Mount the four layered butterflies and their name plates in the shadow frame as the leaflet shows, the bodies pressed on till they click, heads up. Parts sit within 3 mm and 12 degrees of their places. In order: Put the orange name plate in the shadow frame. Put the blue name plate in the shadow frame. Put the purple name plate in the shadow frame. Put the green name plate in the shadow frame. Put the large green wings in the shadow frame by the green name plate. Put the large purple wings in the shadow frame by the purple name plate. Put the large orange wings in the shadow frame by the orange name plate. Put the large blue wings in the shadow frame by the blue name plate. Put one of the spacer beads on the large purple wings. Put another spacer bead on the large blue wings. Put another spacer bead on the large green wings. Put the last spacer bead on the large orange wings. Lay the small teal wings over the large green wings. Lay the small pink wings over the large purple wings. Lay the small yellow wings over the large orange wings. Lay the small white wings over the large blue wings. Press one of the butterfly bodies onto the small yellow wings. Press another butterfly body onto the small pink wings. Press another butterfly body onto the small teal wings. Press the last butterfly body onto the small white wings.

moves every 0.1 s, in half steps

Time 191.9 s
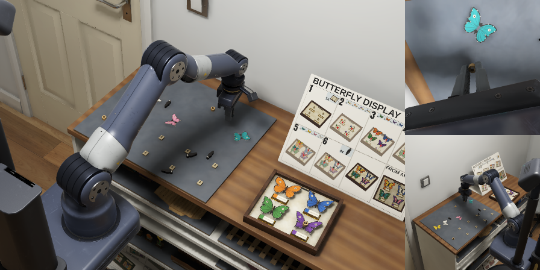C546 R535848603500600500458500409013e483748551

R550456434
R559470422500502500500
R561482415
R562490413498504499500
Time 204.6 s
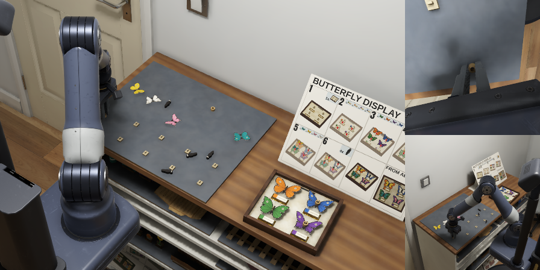C546 R430853609500600500455500410013e431729553

R545450466
R567458451
R581468441
R585480441
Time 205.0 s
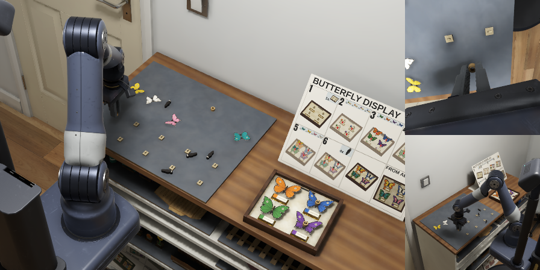C546 R443843599499600501455500411013e437722541

R586490439499502497500
R586496439
R587498437498502499500
R586498439
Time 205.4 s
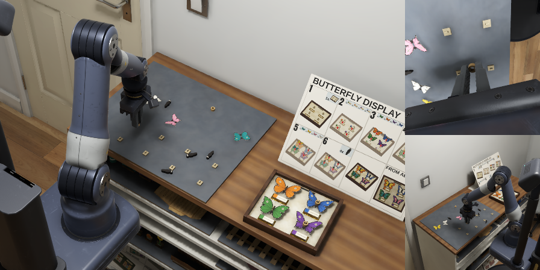C546 R462842586500600500454500411013e445719533

R589500438
R589500438
R589500438499502497500
R588500440
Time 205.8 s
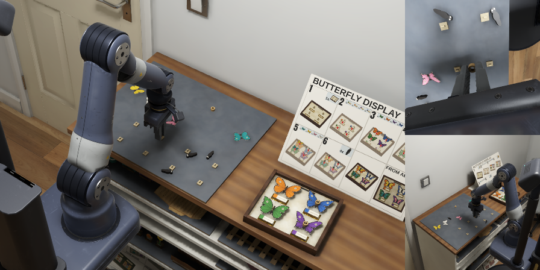C546 R481842573499600500453500411013e452718527

R588500440
R589500438500502500500
R587500437
R589500438499502497500
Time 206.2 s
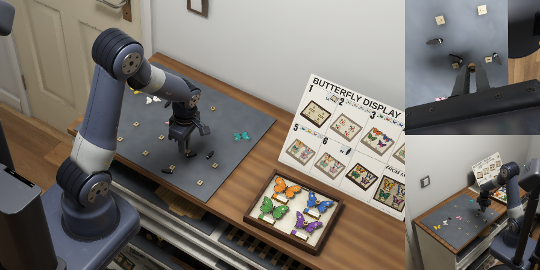C546 R500842559499600500452500412013e460718522

R588500440
R588500440
R589500438498502499500
R586500439
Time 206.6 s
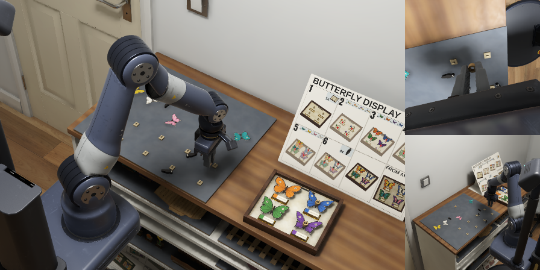C546 R516842547499600500452500412013e469721518

R588498440
R588498440
R586500439
R585500441500502500500
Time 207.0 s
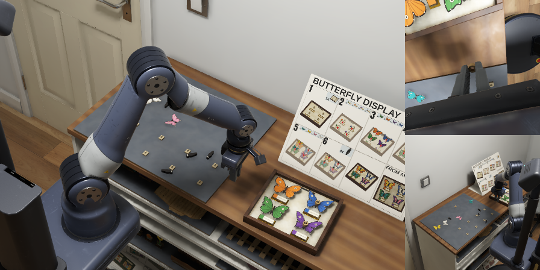C546 R538842532499600500451499413013e479725513

R586502439
R585504441499502497500
R578506444
R566510453
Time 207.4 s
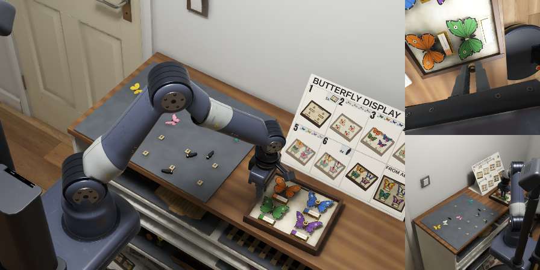C546 R556843519499600500450499413013e490732508

R548518465
R532520478
R514516491
R503512497
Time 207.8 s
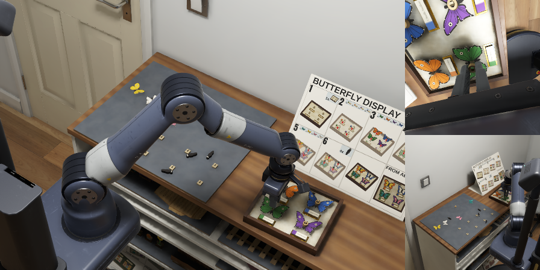C546 R564847514500600499450499413013e496737506

R498506499
hold
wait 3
R497500501
hold
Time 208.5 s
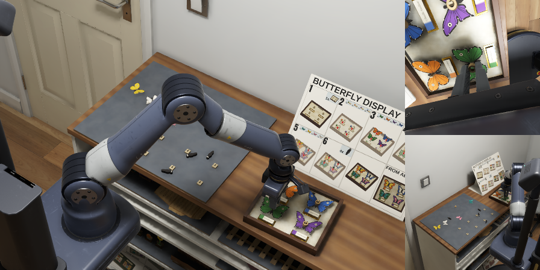C546 R564848514500600499450499414013e497737506

R497498501
R497498501
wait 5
R498500499
R498502499
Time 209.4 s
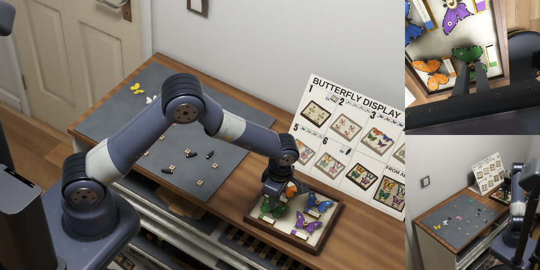C546 R563848514500600499450499413013e497737506

R500504500
R499504502
R497504501
R498504499
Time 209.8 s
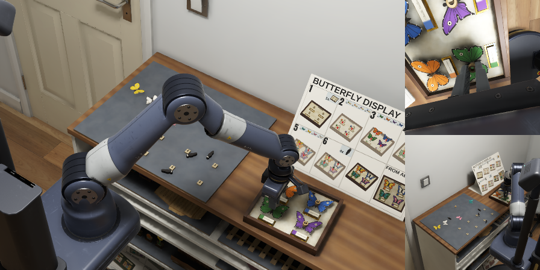C546 R563849514500600499450499414013e497738507

R500504500
R500504500
R498504499
R498506499
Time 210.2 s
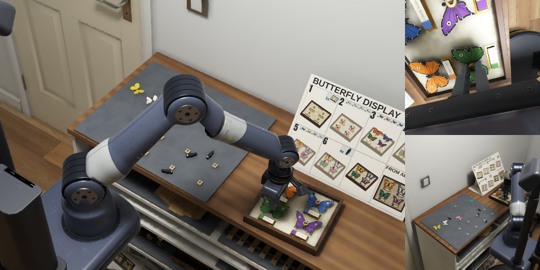C546 R563850514500600499450499413013e498738507

R498508499
R498510499
R498508499
R498508499
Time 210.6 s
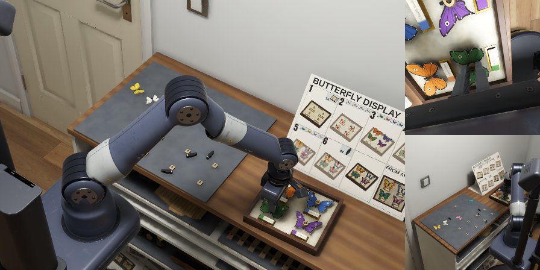C546 R563852514500600499450499413013e499739507

R498506499
hold
hold
hold
R500500500500500500510
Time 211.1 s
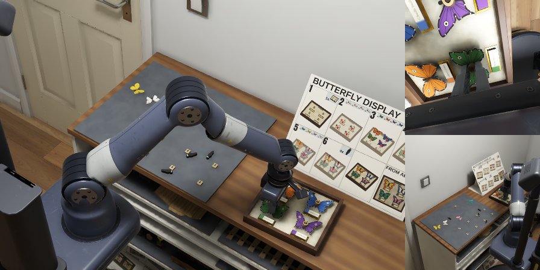C546 R563853514500600499450499413013e499739507

R500500500500500500507
hold
hold
R498494499
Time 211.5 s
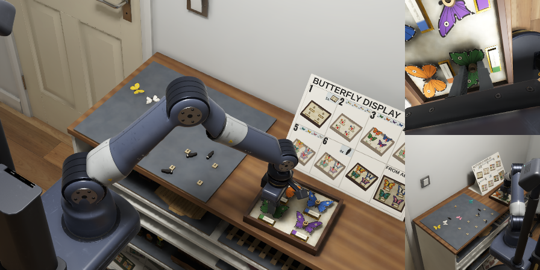C546 R563853514500600499450499413020e499740507

R498484499
R494472509500500500506
R489462522
R481460544
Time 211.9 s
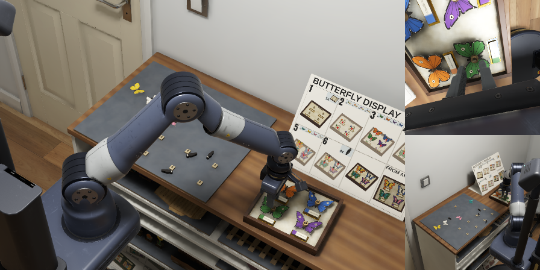C546 R562847518500600499450499413026e496737508

R471466568
R465476585
R461486594502498501500
R460492596
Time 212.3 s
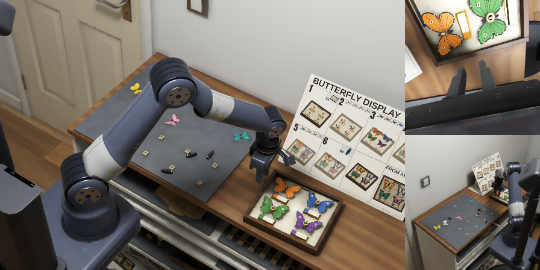C546 R556843534500600500450500413026e490733515

R459496594500498500500
R458496595500498500500
R459498598502498501500
R460500596502498501500
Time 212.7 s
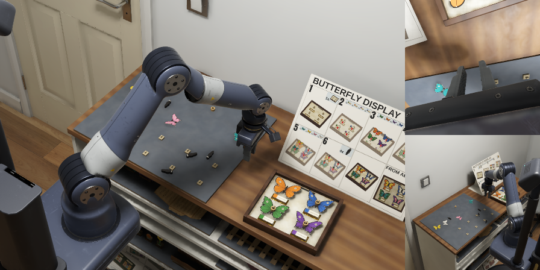C546 R546842558500600499452499412026e486733525

R460500596
R461498594500498500500
R460498596500496500500
R460498596
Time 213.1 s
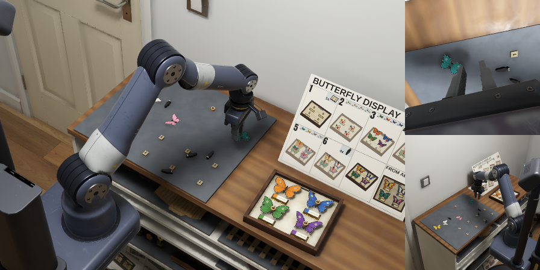C546 R538842580500600499453499411026e483735536

R460500596502498501500
R460500596502498501500
R461498594502498501500
R461500594
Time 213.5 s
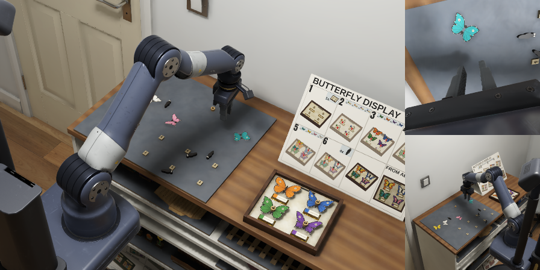C546 R531842599500600499454499411026e479740546

R461506594502498501500
R463514589
R467522577501498498500
R476528557
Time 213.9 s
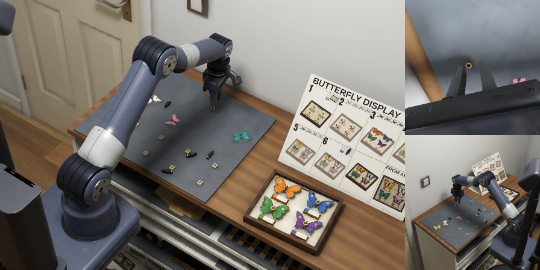C546 R522846620500600499456499410026e477749558

R484532535
R495528513502500501500
R499518504
R501510498
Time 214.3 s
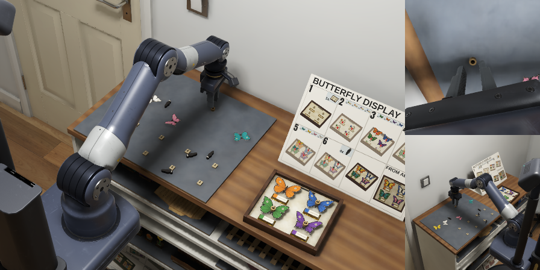C546 R521852624500600500456500410026e477754562

hold
hold
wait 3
R501498496
hold
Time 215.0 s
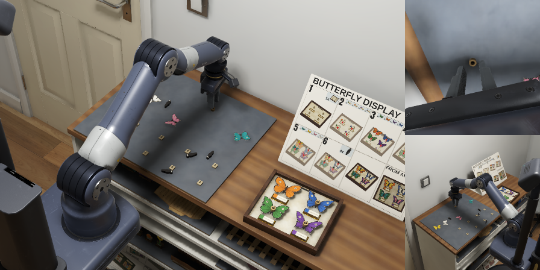C546 R521852623500600500456500410026e477754562

hold
hold
R499504497
R500512496
R500520496
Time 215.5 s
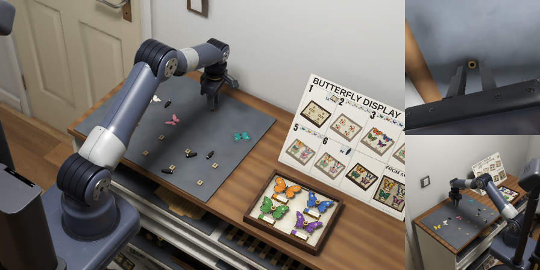C546 R521854623500600500456500410026e477755562

R501522496
R501516498
R501510498
hold
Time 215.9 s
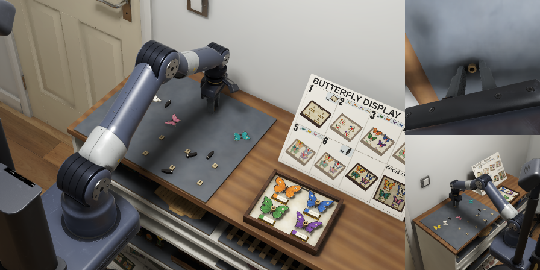C546 R521857623500600500456500410026e478756563

hold
R498498499500500500474
hold
hold
